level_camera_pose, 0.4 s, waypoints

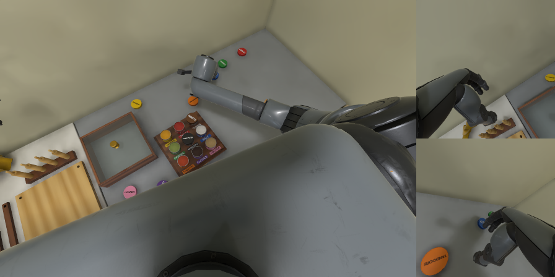R -4 651 535, 2 100 1, 20 -1 98, 59, tips 17 9 123, 27 85 125, 6 84 124, -13 40 67. L -533 379 221, 0 100 1, 56 1 -83, 53, tips 17 -12 124, 27 -81 125, 6 -81 125, -13 -41 66. Base. Head -23 69. Camera 748, 0 93 36, 100 0 0
R499663384502600501520499598059t500500500i500500500m500500500r500500500 L367595305500600501556501417053t500500500i500500500m500500500r500500500 B500500500 E500500

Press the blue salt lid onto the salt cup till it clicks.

R507667408501600501524499597059i500501500 L367595305501600501556501417053m500501500
